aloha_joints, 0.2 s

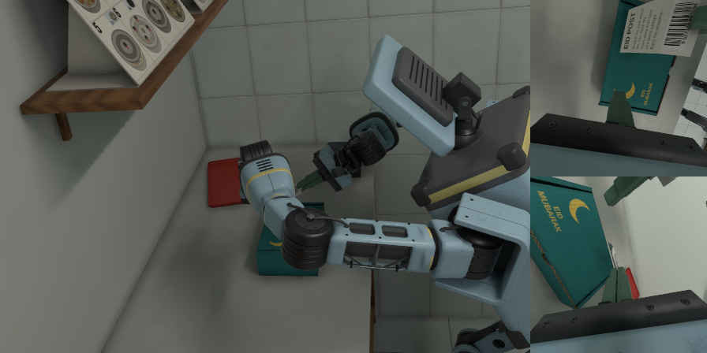R joints 124 27 -85 123 35 -85 -7, 553 -19 994, 83 23 -51, 49 13 86, 0. L joints 135 30 -91 82 105 -84 -23, 593 117 971, 6 -23 -97, -97 -25 0, 0. Torso joints 333. Base. Camera -53 1353 1862, 40 -78 -48, -91 -40 -11
[2.351, 0.515, -1.584, 1.432, 1.835, -1.468, -0.393, 0.00, 2.158, 0.464, -1.483, 2.153, 0.618, -1.483, -0.127, 0.00, 0.333, 0.000, 0.000, 0.000]

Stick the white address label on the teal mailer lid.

[2.351, 0.516, -1.584, 1.432, 1.835, -1.468, -0.393, 0.00, 2.150, 0.456, -1.490, 2.140, 0.606, -1.475, -0.127, 0.00, 0.333, 0.000, 0.000, 0.000]
